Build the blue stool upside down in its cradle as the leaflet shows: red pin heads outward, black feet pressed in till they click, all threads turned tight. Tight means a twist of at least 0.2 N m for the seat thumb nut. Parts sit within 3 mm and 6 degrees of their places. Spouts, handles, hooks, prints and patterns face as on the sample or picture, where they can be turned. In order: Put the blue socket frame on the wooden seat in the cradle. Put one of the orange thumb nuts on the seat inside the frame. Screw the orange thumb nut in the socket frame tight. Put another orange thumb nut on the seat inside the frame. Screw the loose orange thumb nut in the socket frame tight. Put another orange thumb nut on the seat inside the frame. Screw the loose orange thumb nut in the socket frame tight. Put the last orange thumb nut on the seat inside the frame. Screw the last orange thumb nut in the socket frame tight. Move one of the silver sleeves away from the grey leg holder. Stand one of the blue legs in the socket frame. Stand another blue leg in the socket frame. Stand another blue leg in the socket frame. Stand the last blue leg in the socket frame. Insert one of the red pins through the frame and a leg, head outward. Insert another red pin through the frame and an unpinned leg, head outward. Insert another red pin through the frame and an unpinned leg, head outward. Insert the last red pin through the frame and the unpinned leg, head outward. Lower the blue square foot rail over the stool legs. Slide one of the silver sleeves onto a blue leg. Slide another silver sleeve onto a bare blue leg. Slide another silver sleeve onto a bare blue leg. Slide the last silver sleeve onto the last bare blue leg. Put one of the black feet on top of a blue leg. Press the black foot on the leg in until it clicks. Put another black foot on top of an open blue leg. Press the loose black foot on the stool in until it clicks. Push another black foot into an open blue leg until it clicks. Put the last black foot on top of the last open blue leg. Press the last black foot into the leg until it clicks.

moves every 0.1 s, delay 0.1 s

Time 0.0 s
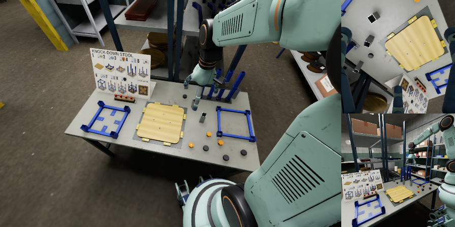C557 R531606347501600501402501479142t500418647i571541647m429541647e545507269

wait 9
R499501501t500501500i499500500m501500500
R491508504500496500500t500512500i490494500m510494500
R481516508500492500500
R471524514500489500500t500510499i491495499m509495499
R464530517500486500500t500507499i491495499m509495499
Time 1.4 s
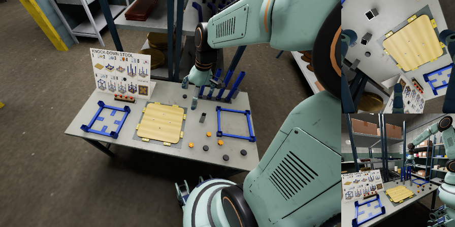C557 R525611350501600501404501471126t500429647i561535647m439535647e542510276

R460534518500484500500t500506500i490495500m510495500
R460534518500484501500t500506500i490494500m510494500
R460534518500484501500t500506500i489494500m511494500
R460533519501484501500t500507500i490494500m510494500
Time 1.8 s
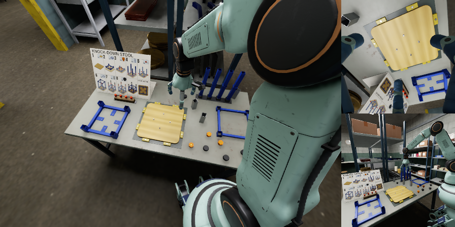C557 R508625358501600500414501449104t500437647i550529647m450529647e533518291

R460533518501484501500t500508500i490494500m510494500
R463531517501485501500t500508500i490494500m510494500
R470525514500488500500t500509500i490494500m510494500
R479518510500491500500t500509500i496497500m504497500
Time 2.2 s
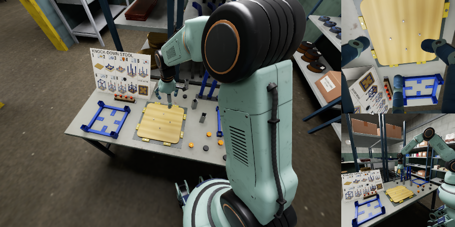C557 R492639366501600500428501431079t500446646i538522647m462522647e523529303

R489509505t500511500i496497500m504497500
R497503502501499501500t500512500i497498500m503498500
Rt500503500i493496499m507496499
Rt500513497i479488493m521488493
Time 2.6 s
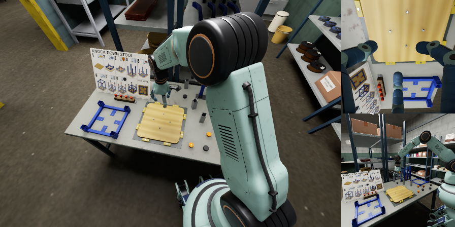C557 R488642368500600500432501427062t500460647i533519647m467519647e521532304

Rt500505499i495497499m505497499
Rt500502500i505503501m495503501 B501503500
B502507500
B503513500
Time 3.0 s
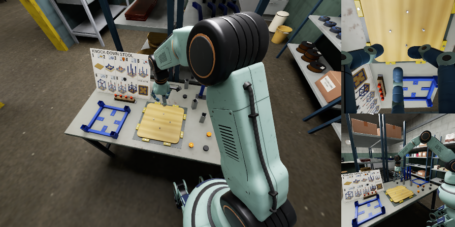C557 R487642368500600500432500427049t500465646i527515645m473515645e520532304

Rt500499501i503502501m497502501 B504518500
B505523500
B507527500
B508530501
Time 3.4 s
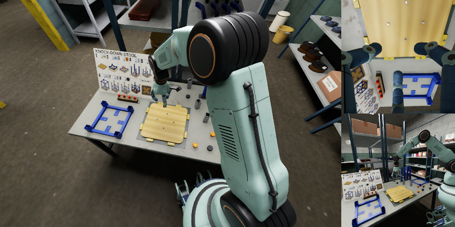C557 R488642368500600500432500427058t500463647i532518647m468518647e520531304

B508533501
B508535500
B509536500
B509536500
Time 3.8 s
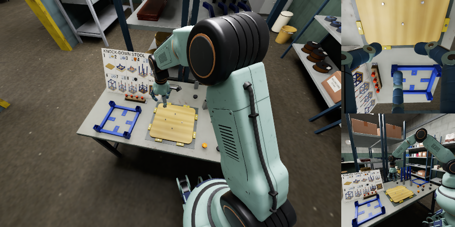C557 R488642368500600500432501427058t500463647i532518647m468518647e519531304

B509536501
B508535501
B508534500
B508531500
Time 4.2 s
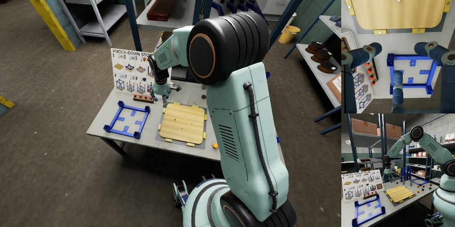C557 R488642368500600500432501427058t500463647i532518647m468518647e520531304

B507527500
B506523500
B504519500
B503514500
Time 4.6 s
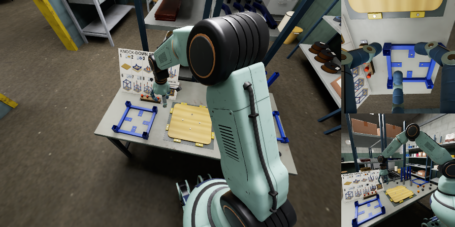C557 R488642368500600500432501427058t500463647i532518647m468518647e521531304

B502509500
hold
hold
hold
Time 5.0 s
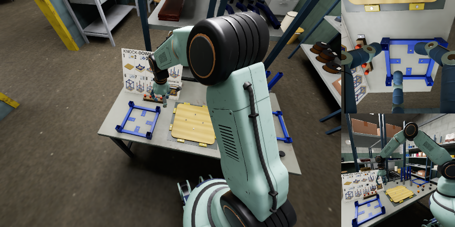C557 R488642368500600500432501427058t500463647i532518647m468518647e522531304

R492507504500497500500
R483514508500493500500
R474522512500490500500
R469526514500488500500
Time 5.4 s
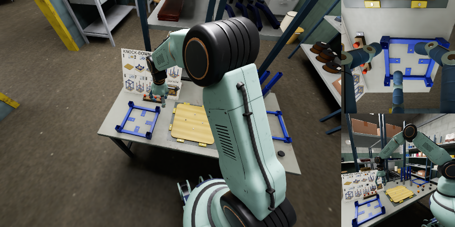C557 R483646370500600500437500422058t500463647i532518647m468518647e517538308

R467529516500486501500
R465530517500485501500
R464531517500485501500
R464531517501486501500
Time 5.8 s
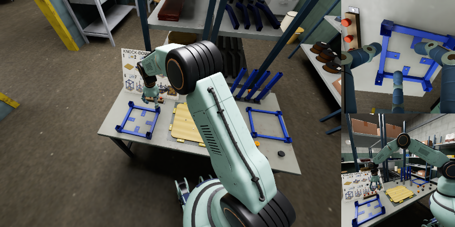C557 R468659378500600499455500411058t500463647i532518647m468518647e507555316

R466529516501486501500
R470526515501487500500
R477520512501491500500
R485514508500494501500
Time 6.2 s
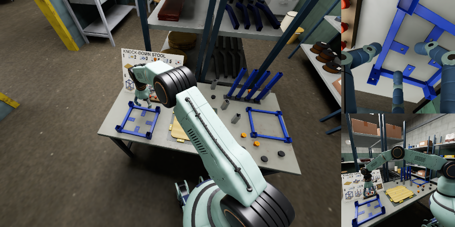C557 R454671384501600500473500404058t500463647i532518647m468518647e499575320

R492507504
hold
hold
hold
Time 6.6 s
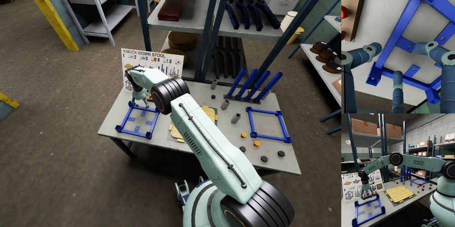C557 R451673386500600499477499403058t500463647i532518647m468518647e498579320

R500513502501499500500
R500526504
R500531504
R500528503
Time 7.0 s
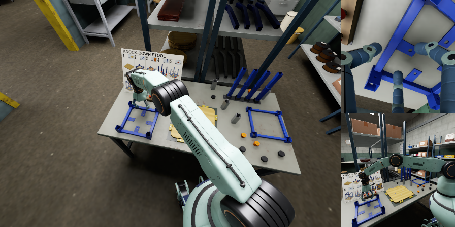C557 R451681387500600500478500403058t500463647i532518647m468518647e498587321

R501524501
R501519500
R500511500
hold
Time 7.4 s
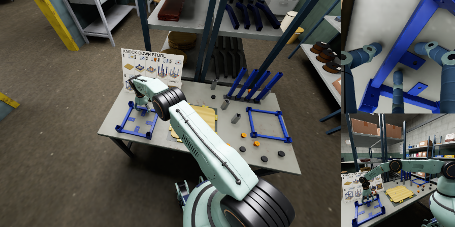C557 R452690387500600500478500403058t500463647i532518647m468518647e497594322

hold
hold
Rt500512500i489494500m511494500
hold
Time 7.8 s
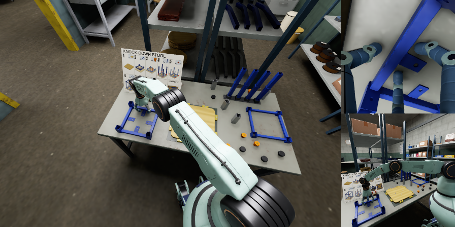C557 R452690387500600500478500403054t500465647i530517647m470517647e497594322

Rt500513500i489494500m511494500
Rt500513500i489493500m511493500
Rt500513500i489494500m511494500
Rt500505499i493496499m507496499
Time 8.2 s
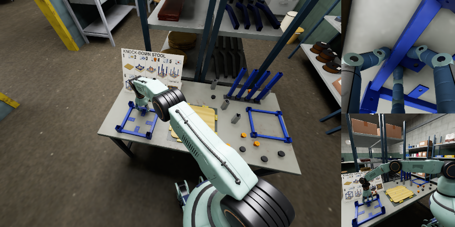C557 R451690388500600500477500403025t500480648i518511648m482511648e497593322

Rt500513492i486491490m516491490
Rt500525483i473482477m530482476
Rt500529481i468480473m534480471
Ri467481473
